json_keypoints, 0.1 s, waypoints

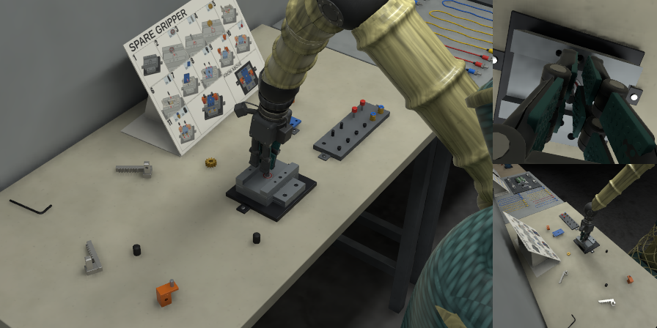R 752 -304 77, 17 0 -99, 6 -100 1, 8. Base. Camera -110 747 1164, 51 -59 -63, -75 -66 0
{"arm": {"points": [731.5, -304.0, 194.7, 751.1, -290.2, 76.3, 752.9, -318.6, 76.7]}, "base": [0.0, 0.0, 0.000]}

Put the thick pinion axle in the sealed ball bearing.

{"arm": {"points": [731.9, -304.1, 191.1, 751.8, -294.3, 72.7, 753.1, -314.7, 73.0]}}
